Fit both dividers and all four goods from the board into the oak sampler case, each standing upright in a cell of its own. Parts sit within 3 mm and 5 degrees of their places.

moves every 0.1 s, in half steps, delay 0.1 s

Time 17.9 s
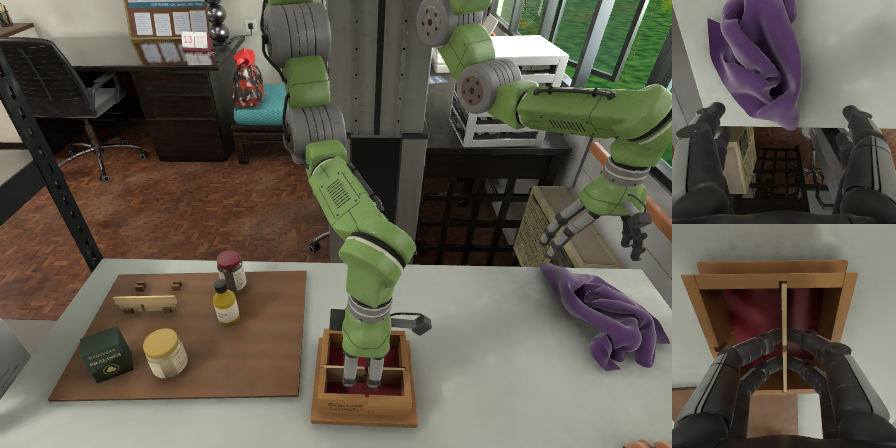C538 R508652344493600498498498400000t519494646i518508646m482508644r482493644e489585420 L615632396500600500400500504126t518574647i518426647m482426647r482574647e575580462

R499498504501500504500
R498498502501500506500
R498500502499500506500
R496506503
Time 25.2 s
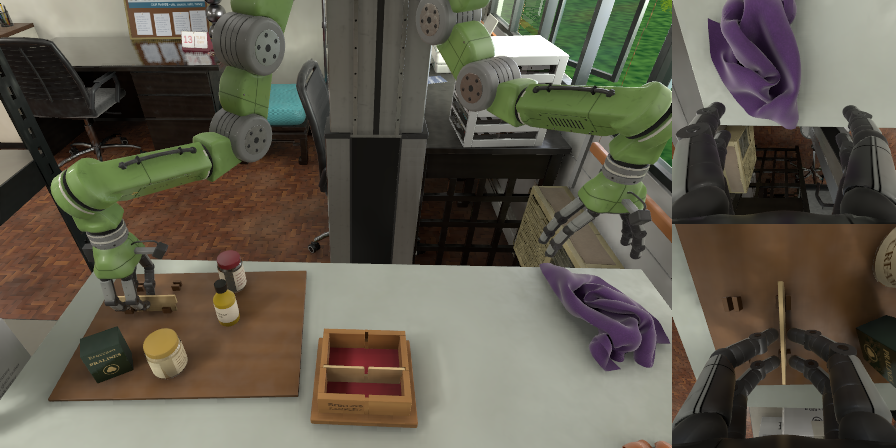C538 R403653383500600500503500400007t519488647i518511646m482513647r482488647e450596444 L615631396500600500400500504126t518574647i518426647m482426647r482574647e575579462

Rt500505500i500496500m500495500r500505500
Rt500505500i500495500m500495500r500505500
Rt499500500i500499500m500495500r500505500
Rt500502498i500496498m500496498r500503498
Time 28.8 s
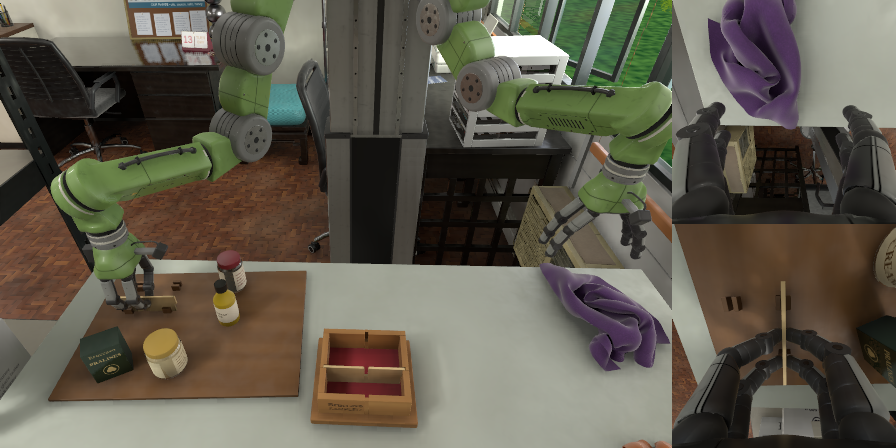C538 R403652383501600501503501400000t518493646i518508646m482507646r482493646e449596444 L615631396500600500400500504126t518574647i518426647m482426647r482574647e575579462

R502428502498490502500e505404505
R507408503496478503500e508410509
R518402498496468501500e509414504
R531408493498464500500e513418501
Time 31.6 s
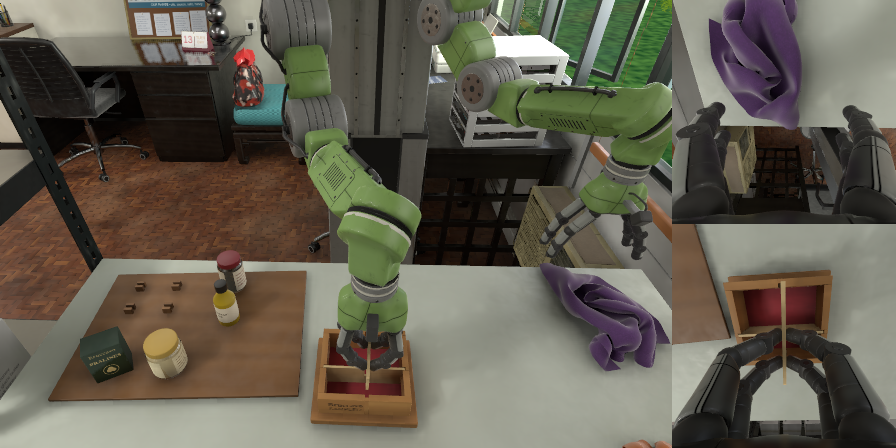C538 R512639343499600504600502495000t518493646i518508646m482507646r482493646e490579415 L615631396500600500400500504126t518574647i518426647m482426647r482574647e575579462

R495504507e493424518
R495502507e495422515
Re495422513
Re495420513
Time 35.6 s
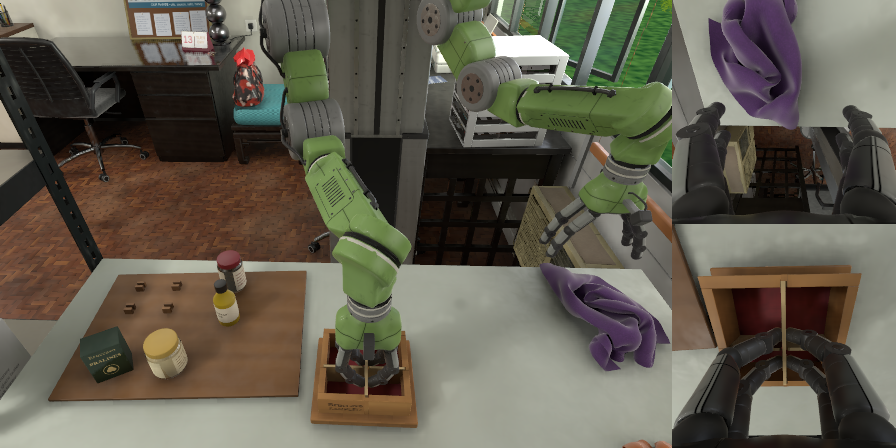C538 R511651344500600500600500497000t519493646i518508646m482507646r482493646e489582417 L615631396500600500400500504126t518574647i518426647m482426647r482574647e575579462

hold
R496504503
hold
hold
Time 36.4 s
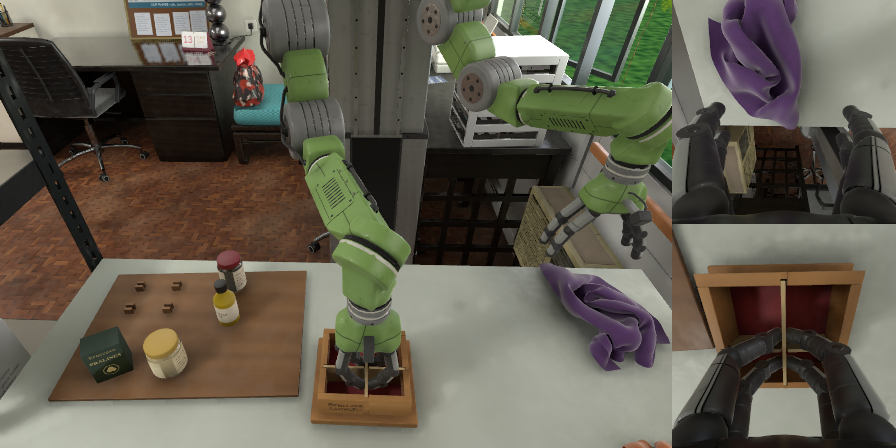C538 R511651343500600500600500497000t519493646i518508646m482507646r482493646e489581417 L615631396500600500400500504126t518574647i518426647m482426647r482574647e575579462

hold
R498498502 L498494502
hold
hold
hold
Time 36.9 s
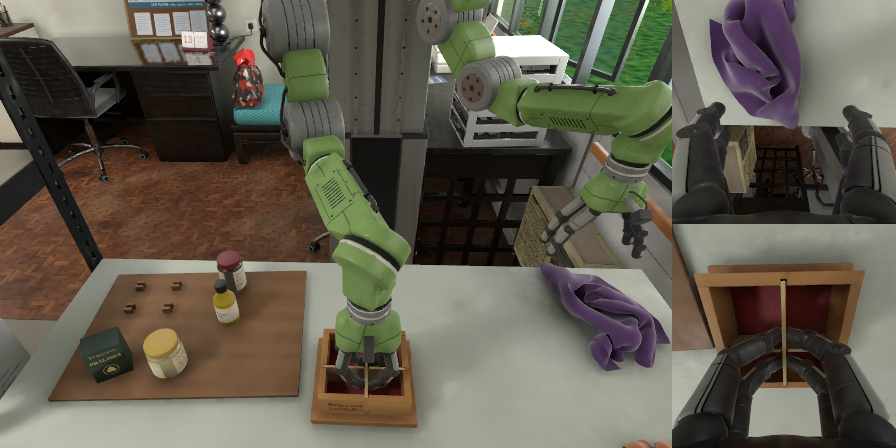C538 R511651343500600500600500497000t519493646i518508646m482508646r482492646e489581417 L615631396500600500400500504126t518574647i518426647m482426647r482574647e575579462

Rt500509496i500486493m500486493r500514493
Rt500503499i500495498m500495498r500505498
Rt500499500i500501500m500501500r500499500
Rt500499500i500501500m500501500r500499500
Rt500498500i500502500m500502500r500498500
Rt500498500i500502500m500502500r500498500
Rt500494500i500506500m500506500r500494500
Rt500494500r500494500
hold
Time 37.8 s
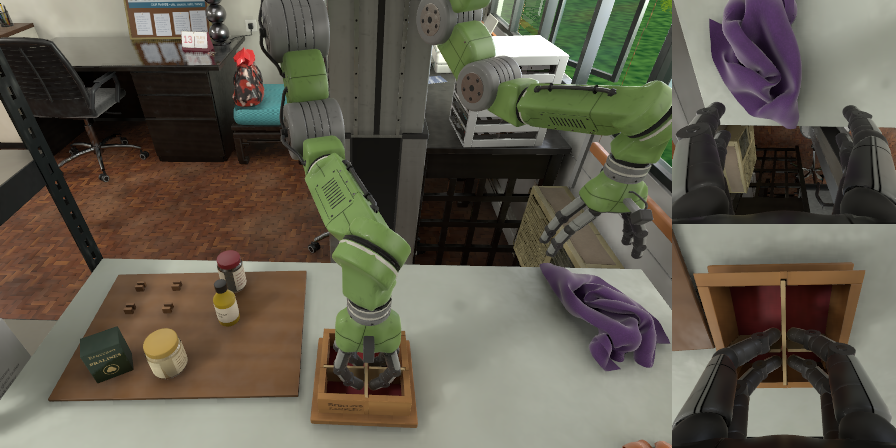C538 R511651343500600500600500497011t519486646i518514646m482514646r482487646e489581417 L615631396500600500400500504126t518574647i518426647m482426647r482574647e575579462

hold
R498494502m500501500
R498476502
R493458508t500497500i500503500m500503500r500497500
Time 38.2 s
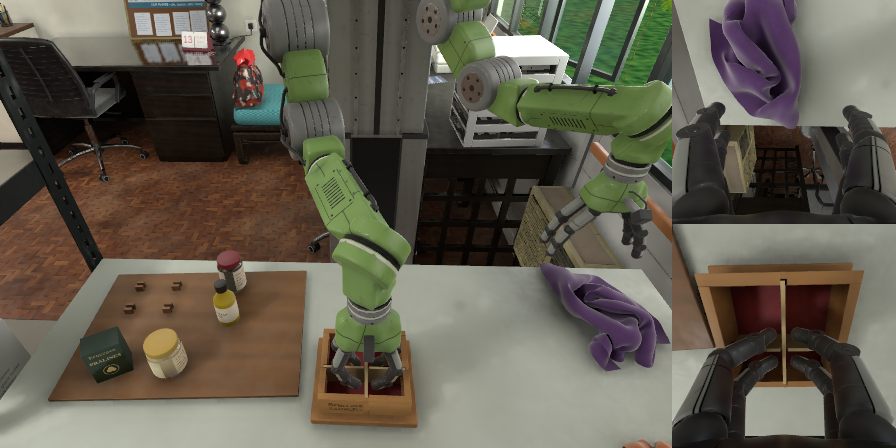C538 R511648343500600500600500497015t519485646i518516646m482516647r482484647e489582417 L615631396500600500400500504126t518574647i518426647m482426647r482574647e575579462

R468448521t500491500i500508500m500509500r500492500
R436448536t500486500i500514500m500514500r500486500
R414456547t500488500m500513500r500487500
R403466553m500508500 L496496503
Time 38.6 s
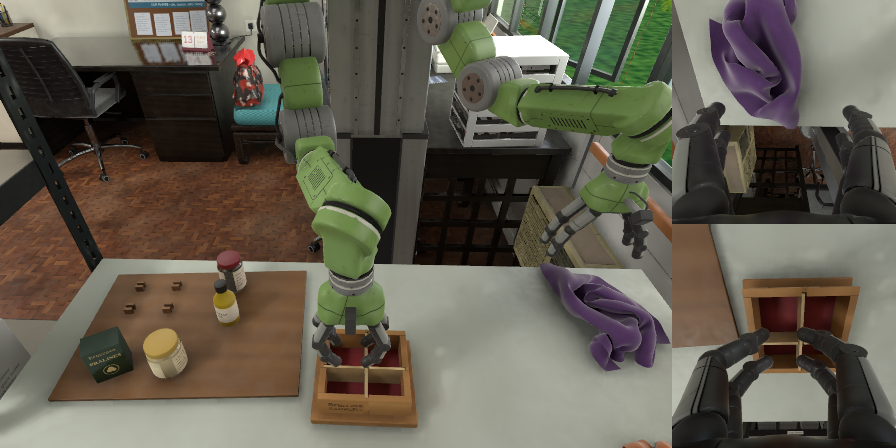C538 R498638350500600499600500497041t519471647i518528646m482528647r482472647e483588424 L615631396500600500400500504126t518574647i518426647m482426647r482574647e575579462

R399476556i500504500r500496500
R397480556
R399482556
R401480553
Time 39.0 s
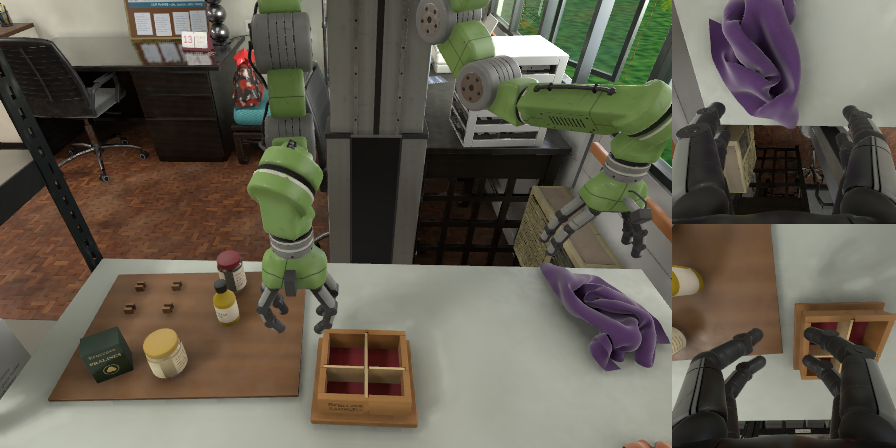C538 R480634360500600499600500497045t519470647i518530646m482530647r482470647e475595434 L615630396500600500400500504126t518574647i518426647m482426647r482574647e575578462

R414484547
R427488540e477500525
R434488536e481490524
R425486542e480480531
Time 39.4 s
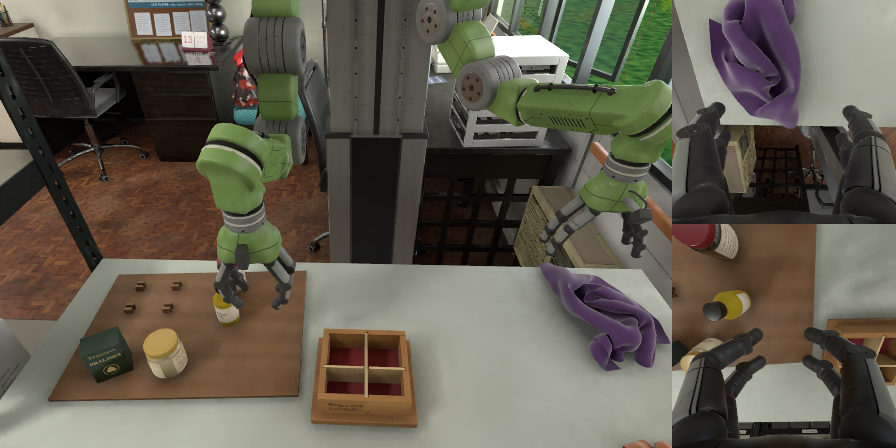C538 R462631369500600497600500498045t519470647i518531646m482530647r482469647e469598441 L615631396500600500400500504126t518574647i518426647m482426647r482574647e575578462

R414484550e478470533
R420488549e481462528
R441496539e485458517
R466498525e493454506
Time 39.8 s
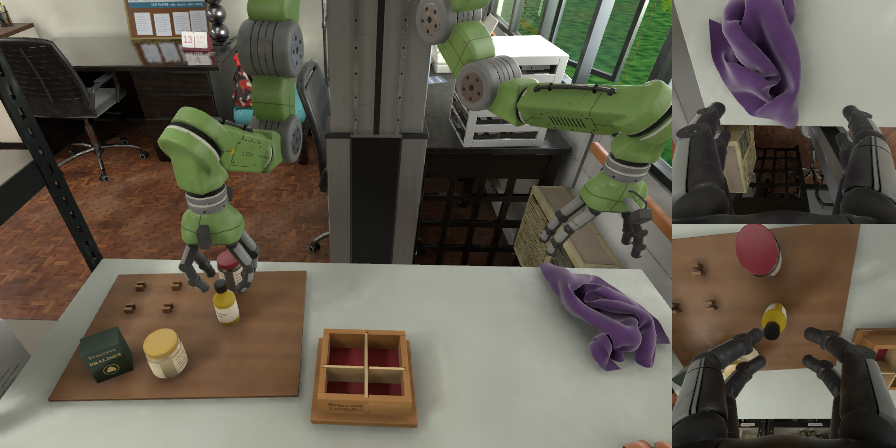C538 R448631377499600494600501498045t519470647i518531646m482530647r482469647e466601448 L615630396500600500400500504126t518574647i518426647m482426647r482574647e575578462

Re496452499
Re499452496
Re499452496
Re498462492
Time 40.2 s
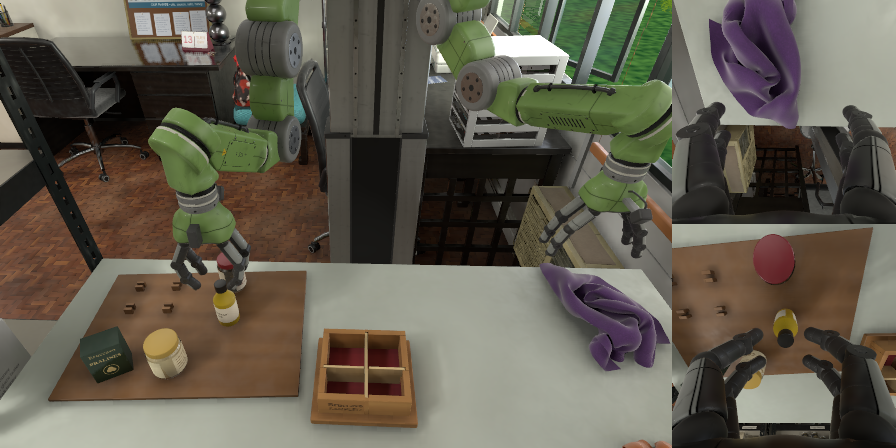C538 R446632378499600496600501497045t519470647i518531646m482530647r482469647e466601449 L615631396500600500400500504126t518574647i518426647m482426647r482574647e575579462

Re498462492
R498498502500500500500
R498500502
R500502502
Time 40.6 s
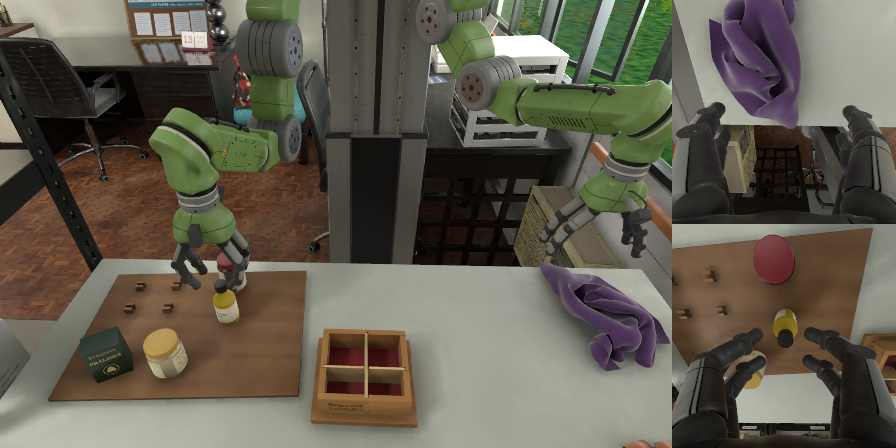C538 R446632378499600496600501497045t519470647i518531646m482530647r482469647e466601448 L615630396500600500400500504126t518574647i518426647m482426647r482574647e575579462

R502506502
R502510500502500498500
R502514500
R500516500502502500500
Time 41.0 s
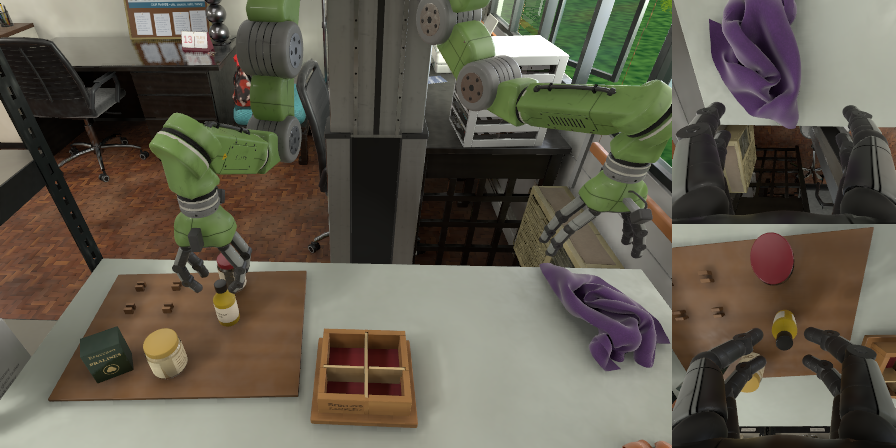C538 R447635377500600497600500497045t519470647i518531646m482530647r482469647e465601448 L615630396500600500400500504126t518574647i518426647m482426647r482574647e575579462

R500518500502502500500
R502516500502500498500
R502514502502500498500
R500512502
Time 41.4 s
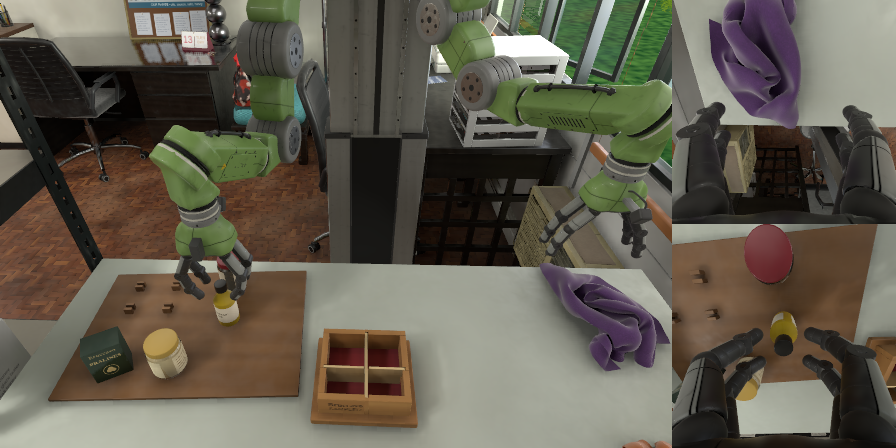C538 R447638377501600498600499497045t519470647i518531646m482530647r482469647e465601448 L615630396500600500400500504126t518574647i518426647m482426647r482574647e575579462

R500508502502500500500e500486502
R501504504e501476504
Re502468508
R499498504e502460512
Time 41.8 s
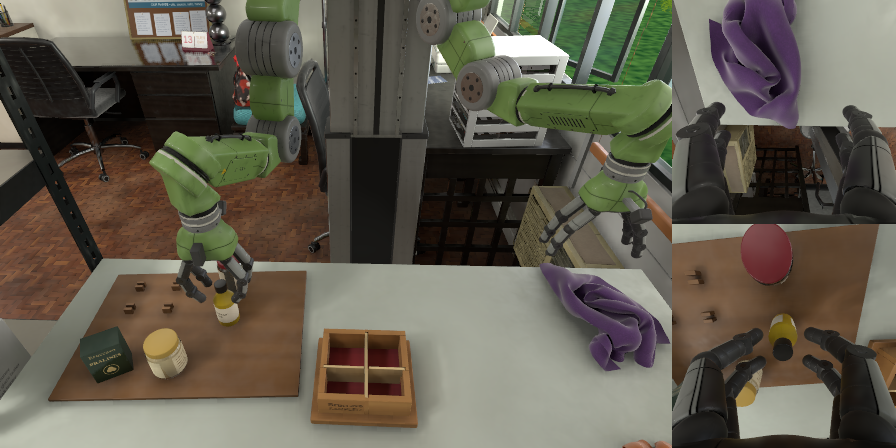C538 R447639377501600499600499497045t519470647i518531646m482530647r482469647e466601448 L615630396500600500400500504126t518574647i518426647m482426647r482574647e575579462

R499494506e502448512
R497492507500500502500e503440516
R499494506e506432517
R499494504e506424517
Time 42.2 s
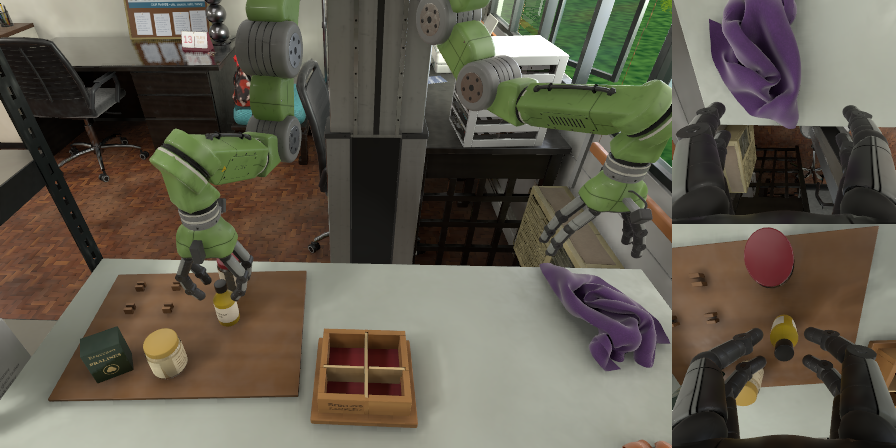C538 R447638378500600500600500497045t519470647i518531646m482530647r482469647e466601449 L615630396500600500400500504126t518574647i518426647m482426647r482574647e575579462

R499494504e504420520
Re506418519
Re506418519
Re506418519
Re506418519
Re506418519
Re506418519
Re506418519
R500494502e506418519
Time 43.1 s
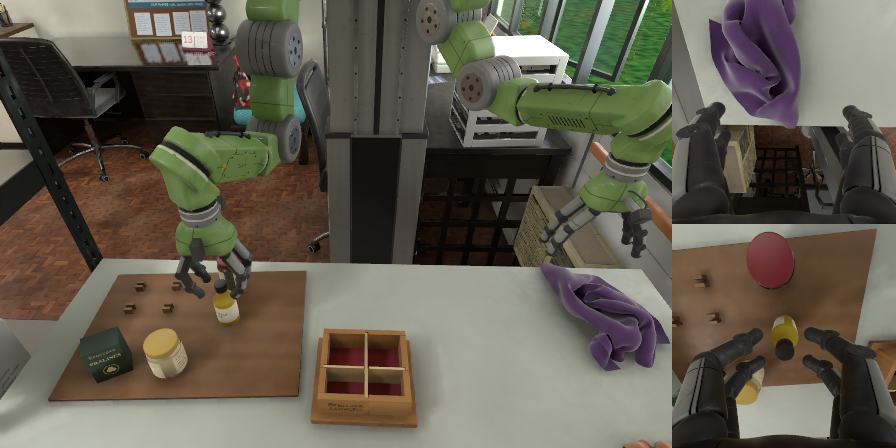C538 R446638378500600500600500497045t519470647i518531646m482530647r482469647e466601449 L615630396500600500400500504126t518574647i518426647m482426647r482574647e575579462

R502490502e506416519
Re506416519
R500496502e506416521
Re506416521
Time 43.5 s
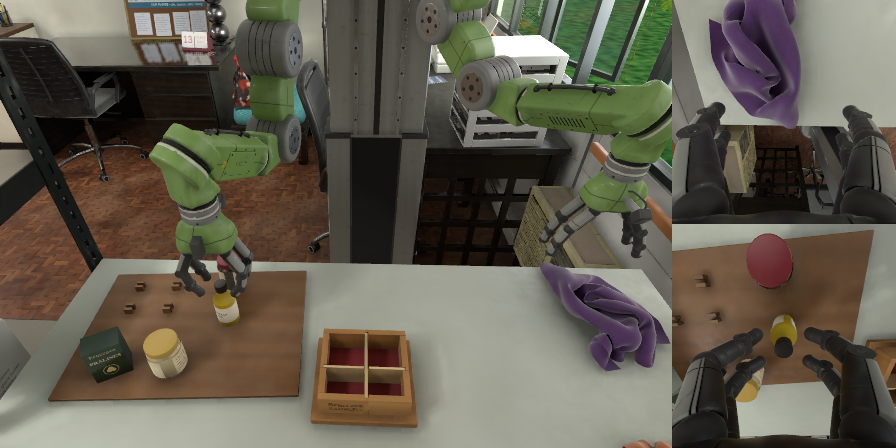C538 R447636378500600500600500497045t519470647i518531646m482530647r482469647e465601448 L615630396500600500400500504126t518574647i518426647m482426647r482574647e575579462

Re506416521
R500494502 L500494502
hold
R500502502t500504500i500496500m500495500r500504500
R500516502i500495499m500495499r500505499
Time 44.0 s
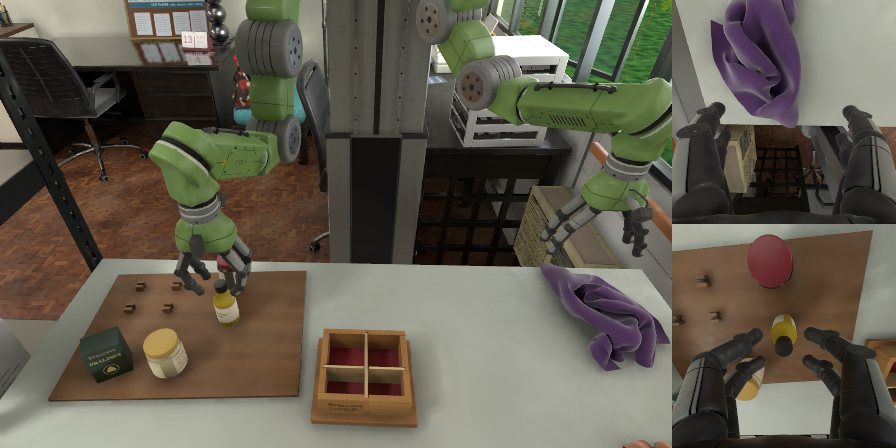C538 R447636378500600500600500497044t519470647i518530646m482530647r482470647e465601448 L615630396500600500400500504126t518574647i518426647m482426647r482574647e575578462

R498526502t500501500i500499500m500499500r500501500
R498530502t500501500i500499500m500498500r500502500
R498532502t500507498i500490498m500490498r500510498
R501532504t500501500i500500501m500499500r500501500
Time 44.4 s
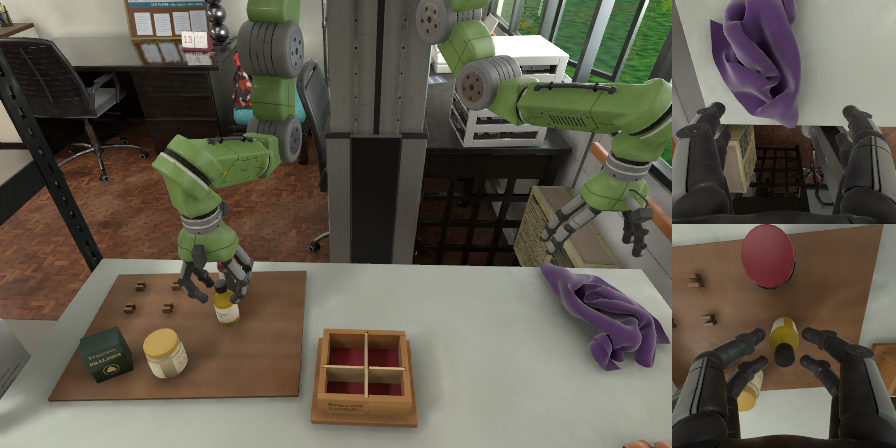C538 R447643378500600500600500497032t519476646i518524646m482523646r482477646e466601450 L615630396500600500400500504126t518574647i518426647m482426647r482574647e575578462

R501526504t500506499i500492498m500492498r500508498
Rt500498501i500503501m500504501r500496501
R500502502r500497501
hold
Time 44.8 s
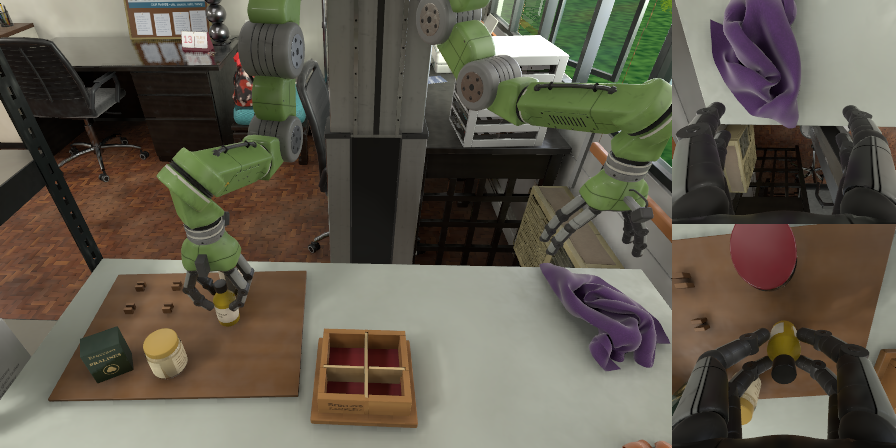C538 R447646378500600500600500497032t519476646i518524646m482523646r482476646e466602451 L615630396500600500400500504126t518574647i518426647m482426647r482574647e575578462

Rt500504501i500496501m500496501r500503501
Rt500505500i500496500m500496500
Rt500505500i500495500m500495500r500505500
Rt500506500i500495500m500495500r500506500
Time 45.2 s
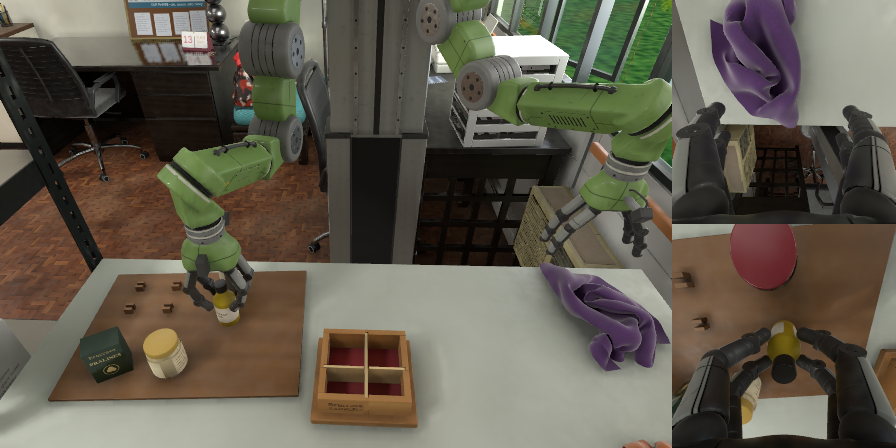C538 R447646378500600500600500497025t519480647i518521647m482521647r482479647e466602451 L615630396500600500400500504126t518574647i518426647m482426647r482574647e575578462

Ri500495500m500495500r500506500
Rt500505500i500495500m500499500
Rt500503499i500496499m500496499r500504499
Rt500509496i500487495m500486495r500513495
Rt499515493i500478490m500476490r500522490
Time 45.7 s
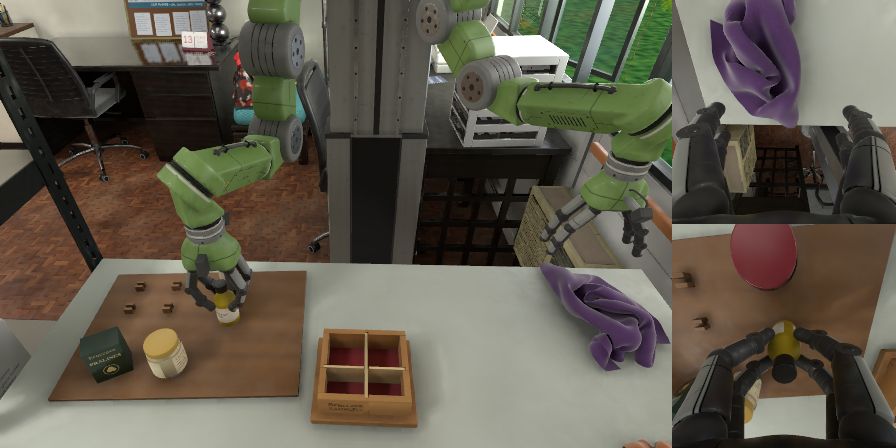C538 R447646378500600500600500497018t519483647i518518647m482519647r482482647e466602451 L615630396500600500400500504126t518574647i518426647m482426647r482574647e575578462

Rt499517492i500475488m500474488r500525488
hold
Ri500477490
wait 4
R500502502
hold
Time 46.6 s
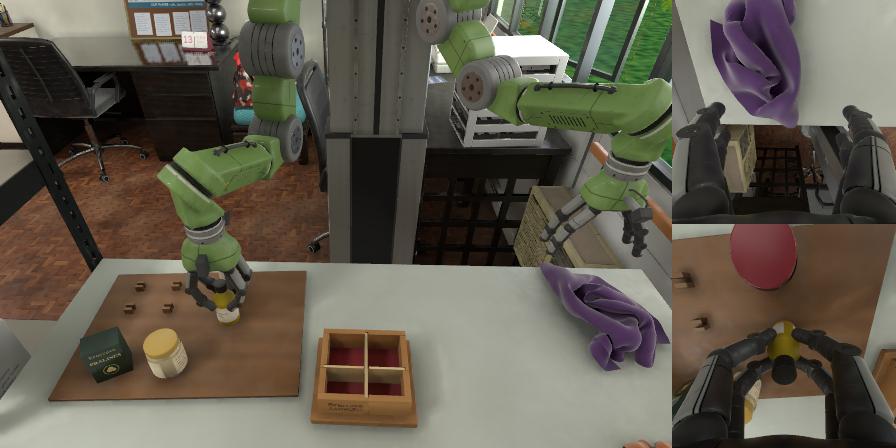C538 R447646378500600500600500497015t519485646i518516646m482517646r482483646e466602451 L615630396500600500400500504126t518574647i518426647m482426647r482574647e575578462

hold
R500502502
hold
R500500502
R506488499
R515470493
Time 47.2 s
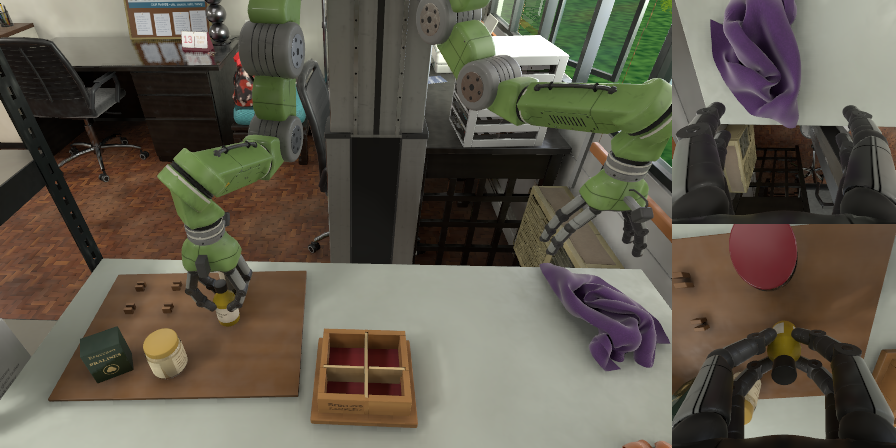C538 R447646378500600500600500497015t519485646i518516646m482517646r482483646e466602451 L615630396500600500400500504126t518574647i518426647m482426647r482574647e575578462

R539458480
R566460466
R585466456
R590470453502500500500
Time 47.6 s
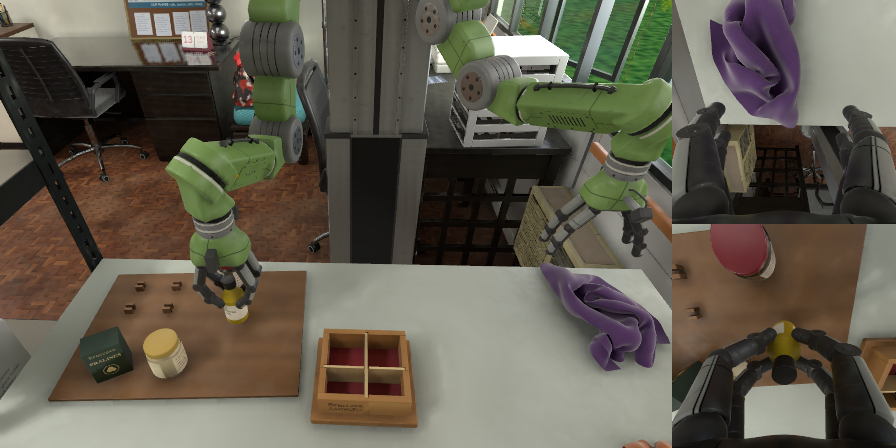C538 R459638371500600500600500497015t519485646i518516646m482517646r482483646e469600444 L615630396500600500400500504126t518574647i518426647m482426647r482574647e575578462

R590470451
R590472451
R590472453
R590474453
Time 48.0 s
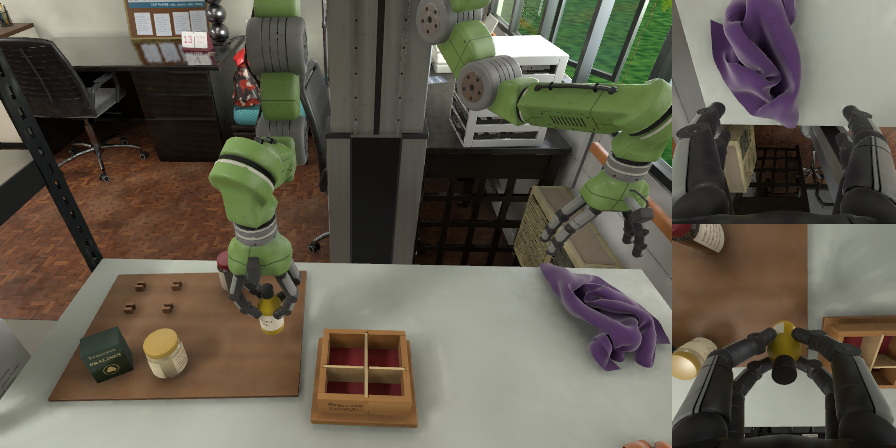C538 R476634362499600501600501497015t519485646i518516646m482517646r482483646e474595433 L615630396500600500400500504126t518574647i518426647m482426647r482574647e575578462

R590478453
R592482452
R592486452
R592490450
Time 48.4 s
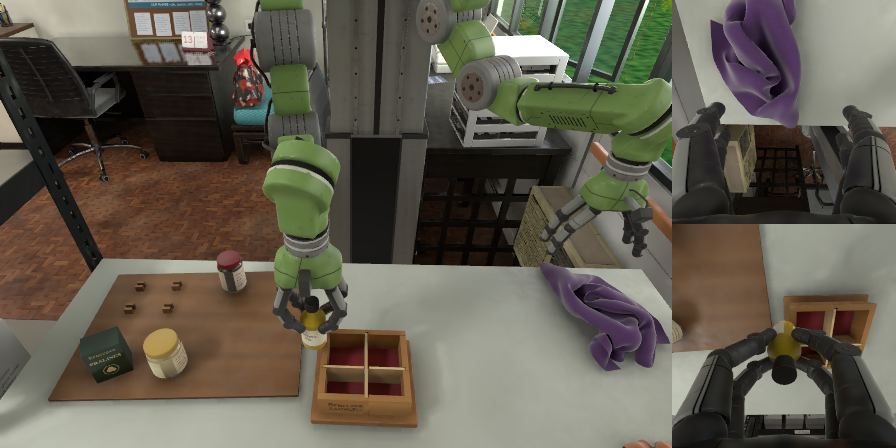C538 R495630351499600501600501497015t519485646i518516646m482517646r482483646e483587422 L615630396500600500400500504126t518574647i518426647m482426647r482574647e575578462

R592494450
R588500453
R568510463
R542520477
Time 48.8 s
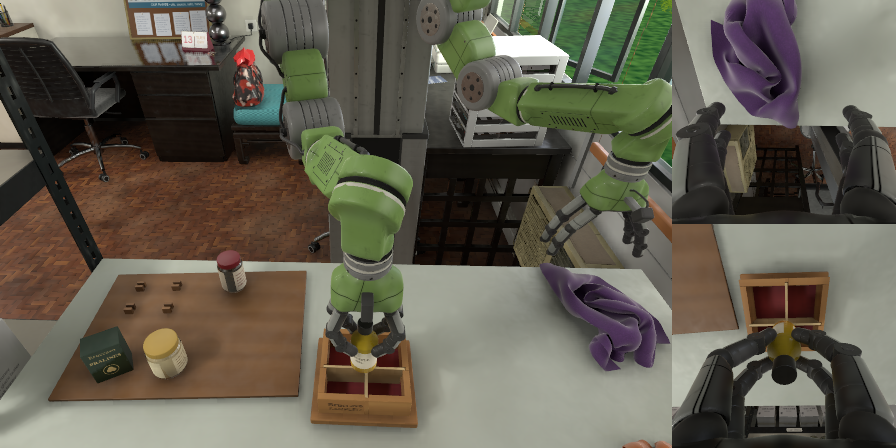C538 R514630341499600502600501497015t519485646i518516646m482517646r482483646e492576412 L615630396500600500400500504126t518574647i518426647m482426647r482574647e575578462

R518518490
R504508497
hold
L496498503
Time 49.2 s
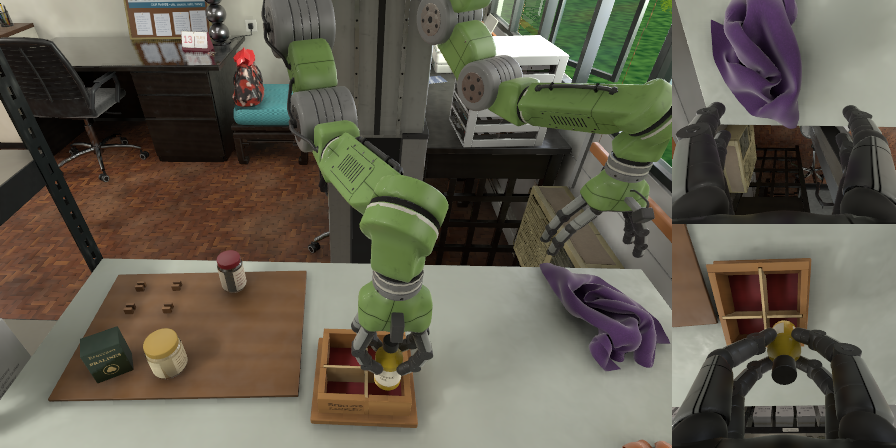C538 R518633338500600501600500497015t519485646i518516646m482517646r482483646e493574411 L615630396500600500400500504126t518574647i518426647m482426647r482574647e575578462

hold
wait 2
R496498503
hold
hold
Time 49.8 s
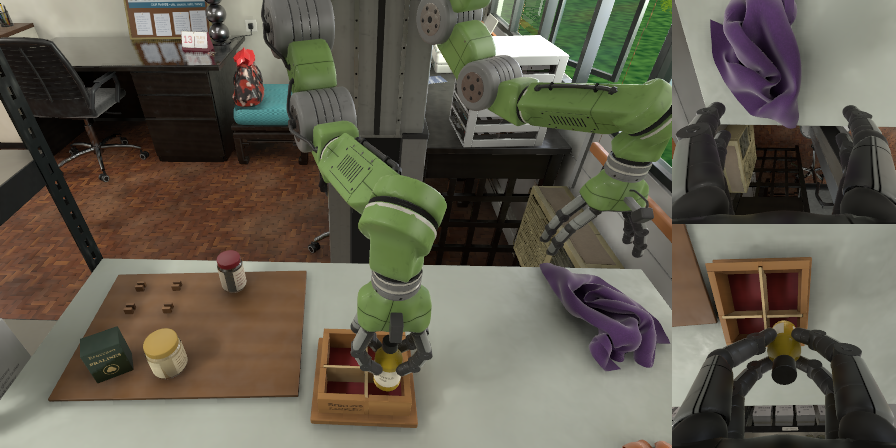C538 R518633338500600500600500497015t519485646i518516646m482517646r482483646e493574411 L615630396500600500400500504126t518574647i518426647m482426647r482574647e575578462

hold
R498500502
R499504504
R499510504
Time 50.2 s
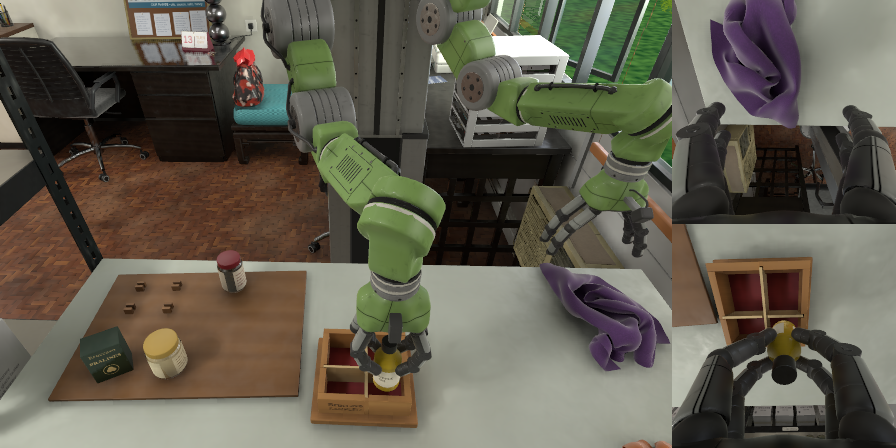C538 R518634338500600500600500497015t519485646i518516646m482517646r482483646e493574411 L615630396500600500400500504126t518574647i518426647m482426647r482574647e575578462

R496516503
R496524503
R496532503
R499534504
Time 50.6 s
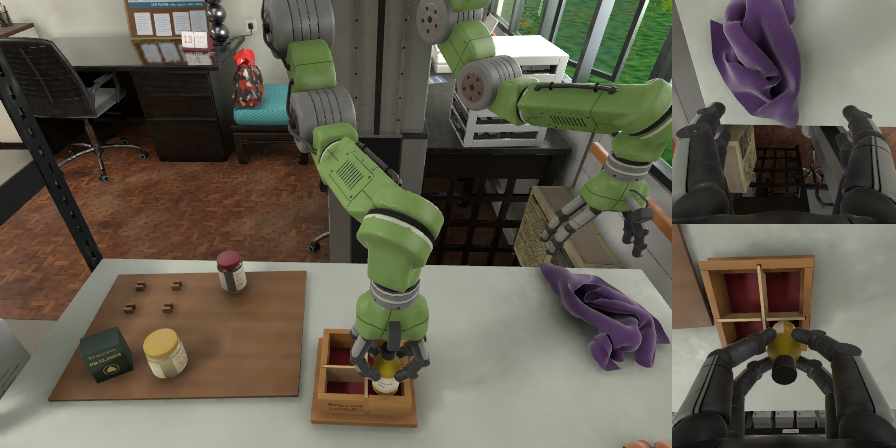C538 R518639338500600501600500497015t519485646i518516646m482517646r482483646e493575411 L615630396500600500400500504126t518574647i518426647m482426647r482574647e575578462

R498528502
R498520502
R498514502
hold
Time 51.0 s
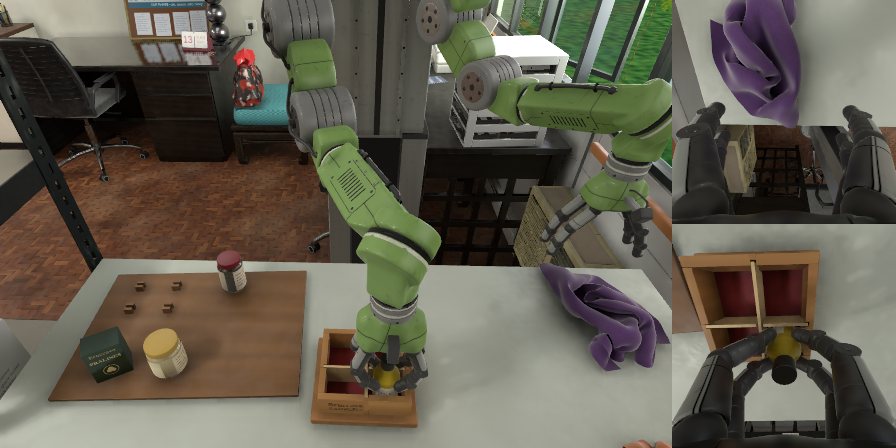C538 R518644338500600501600500497015t519485646i518516646m482517646r482483646e493574411 L615630396500600500400500504126t518574647i518426647m482426647r482574647e575578462

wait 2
R496500503t499511496i500483493m500482493r500518493
Rt500504499i500494498m500494498r500506498
Rt500499500i500501500m500501500r500499500
Rt500499500i500501500m500501500r500499500
Rt500498500i500501500m500501500r500499500
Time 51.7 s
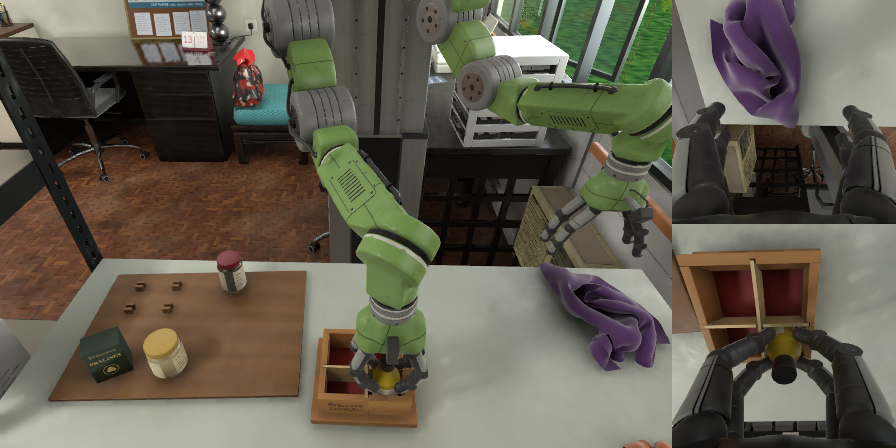C538 R518645338500600500600500497020t519483646i518519646m482519646r482481646e493574411 L615630396500600500400500504126t518574647i518426647m482426647r482574647e575578462

Rt500498500i500502500m500502500r500498500
Rt500494500i500506500m500505500r500494500
R499500504t499491500i500508500m500508500r500492500
Rt499493500i500507500m500507500r500494500
Rt499497500i500503500m500503500r500497500
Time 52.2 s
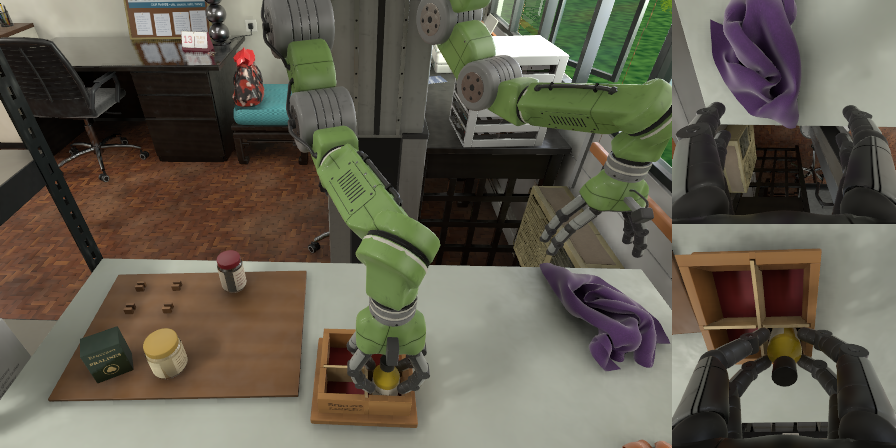C538 R518645338500600501600500497035t519475647i518525646m482526646r482474646e493574411 L615630396500600500400500504126t518574647i518426647m482426647r482574647e575578462

R498494502
R498474502m500499500r500501500
R498452502
R498434500m500499500
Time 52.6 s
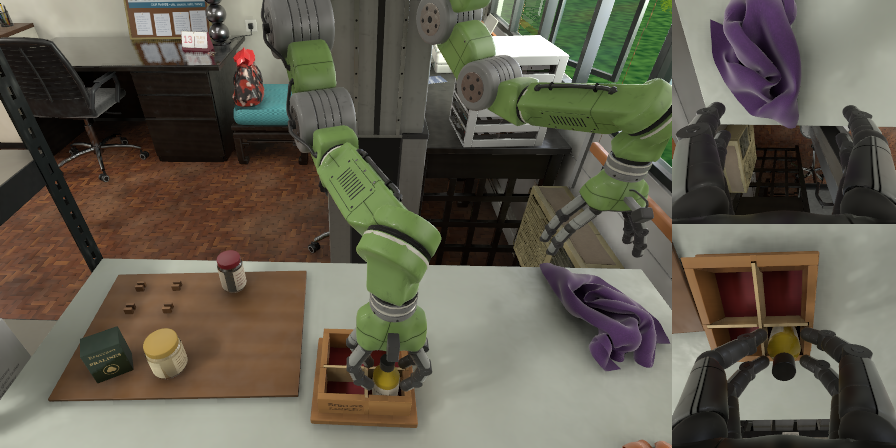C538 R518638338500600500600500497036t518474647i518526646m482526646r482474646e493575412 L615630396500600500400500504126t518574647i518426647m482426647r482574647e575578462

R493432504500504500500t500497500i500503500m500503500r500497500
R469442507500516500500t500491500i500508500m500508500r500491500
R441460510502526500500t500488500i500511500m500511500r500488500
R414476510502528500500m500509500
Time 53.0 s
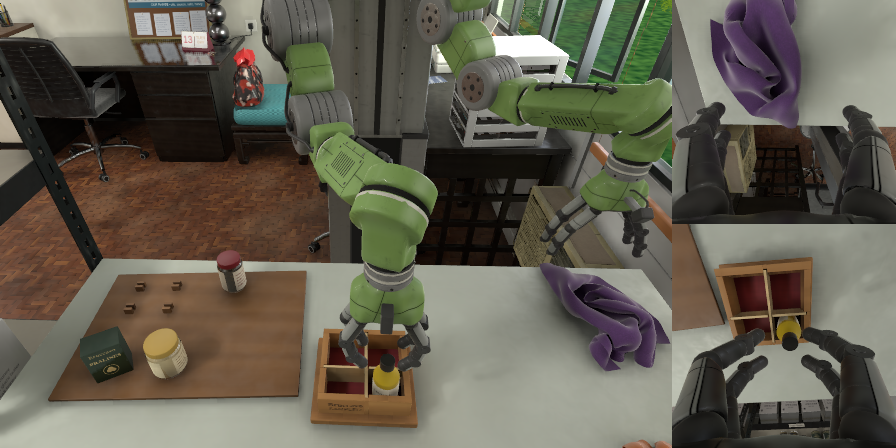C538 R513628339500600499599500487049t518467647i518532646m482532646r482468647e490577413 L615630396500600500400500504126t518574647i518426647m482426647r482574647e575578462

R396490511502526500500
R386498513500524500500
R385502516500526502500
R387504515502526502500
